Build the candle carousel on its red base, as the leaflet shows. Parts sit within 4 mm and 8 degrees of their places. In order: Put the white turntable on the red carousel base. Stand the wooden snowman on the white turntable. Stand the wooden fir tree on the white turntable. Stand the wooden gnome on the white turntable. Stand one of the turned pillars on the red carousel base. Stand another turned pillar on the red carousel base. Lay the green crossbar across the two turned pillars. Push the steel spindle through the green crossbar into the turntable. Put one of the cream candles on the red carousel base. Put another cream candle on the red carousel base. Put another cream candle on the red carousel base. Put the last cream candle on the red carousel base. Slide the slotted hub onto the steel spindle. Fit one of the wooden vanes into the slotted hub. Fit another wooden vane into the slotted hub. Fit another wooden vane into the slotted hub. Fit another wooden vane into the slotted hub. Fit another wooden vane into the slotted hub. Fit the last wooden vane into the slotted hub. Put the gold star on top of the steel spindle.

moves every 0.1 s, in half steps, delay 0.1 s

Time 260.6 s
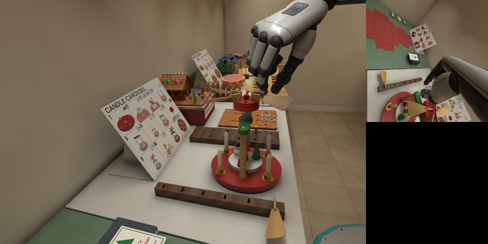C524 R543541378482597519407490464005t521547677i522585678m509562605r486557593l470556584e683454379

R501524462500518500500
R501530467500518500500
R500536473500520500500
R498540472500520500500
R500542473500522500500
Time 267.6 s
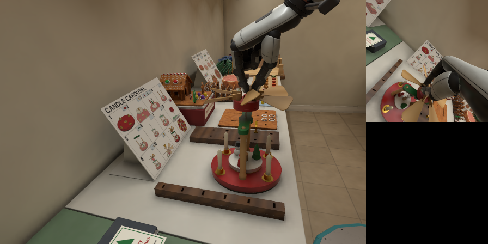C524 R535542397501598521408493538000t520557676i523577678m509564589r486561579l468559572e667453379

R496502531
R499510520
R502514510
R501514503t503512496i502488495
R502510501t502508498i501492497m500500499
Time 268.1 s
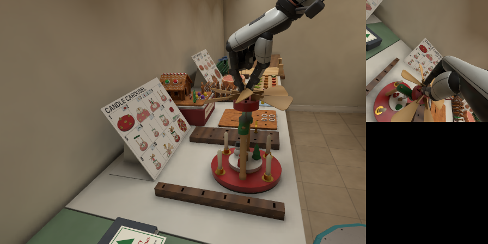C524 R534544402501598522408493538000t520556676i523577678m509564589r486561579l468559572e666453379

R502504501t502506499i501494498
R502502501m500500501l501500501
Rt502507498
Rr500500501
hold
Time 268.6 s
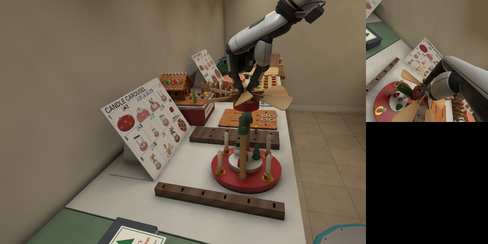C524 R535545402501598522408492538000t521556677i523578678m509564590r486561580l469559573e665453379

hold
hold
hold
R501498498
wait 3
R504500502501502503500
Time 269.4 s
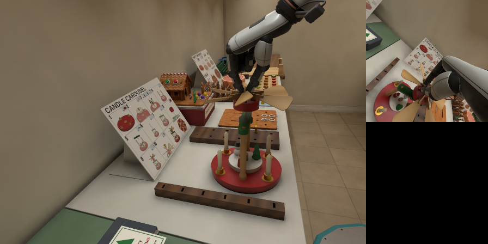C524 R534545401501598522408492538000t521556677i523578678m509564590r486561581l469559573e665453379

R504500502501504503500
R504498500500506504500
R504500500500506504500
R504500500501504503500
R504502502
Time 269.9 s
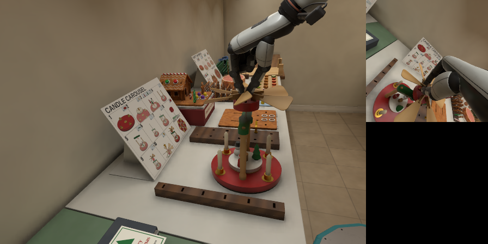C524 R535546401499598522410489542000t521556677i523578678m509564590r486561581l469559573e666453379

R502504501
R502506501
R502506501
R502506501
R502504501
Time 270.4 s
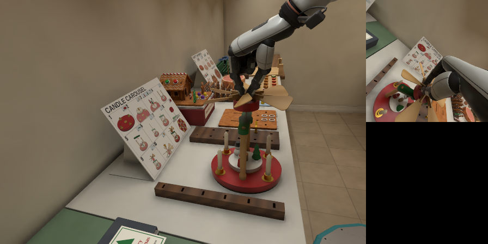C524 R535547401499597522410489542000t521556677i523578678m509564590r486561581l469559573e666453379

R500502500
hold
hold
hold
R502502501503502499500
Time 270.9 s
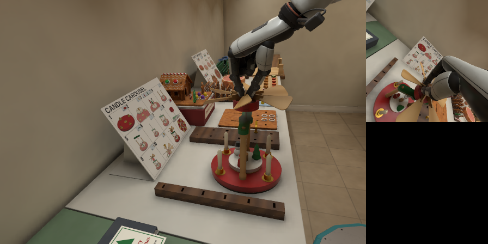C524 R535548401499597522410489542000t521556677i523578678m509564590r486561581l469559573e666453379

R500506500505502498500
R498510499506500496500
R499512497
R501512498501500498500
R502510501t501505499i500494498
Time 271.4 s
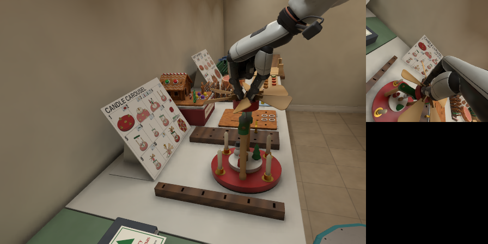C524 R535551401501597526410490543000t521556677i523578678m509564590r486561581l469559573e663453379

Rt500502500i500498500
R502500501t500499500i500501500
Ri500501500
Rt501498500i500502500
Rt501497500i500503500
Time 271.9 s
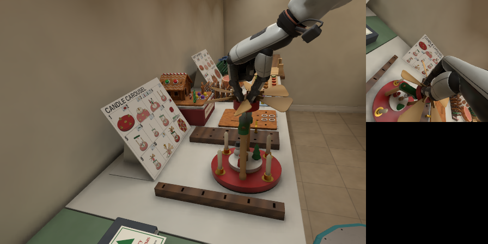C524 R535551401501597526410490543000t520555677i523579679m509564590r486561581l469559573e662453379

Rt501493500i500506500m500499502r500499502l500499502
Rt500492500i499504500m500500503r500497505l501498505
Rt501493500m500497507r500499504l500498504
Rm499499505r500496506l502497505
R502498501t501497500m499497507r500497505l501497505
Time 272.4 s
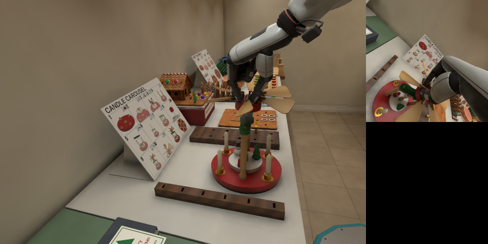C524 R535551401501597526410490543005t521547676i522584678m509562597r486558586l469556578e662453379

R502486501m500498506r500497505
R504472504t501499500r500500503
R511460519t500502500m500500503r500500502l501501502
R518456536t500503500m500501502r500501502
R530456557497498501500r500501502
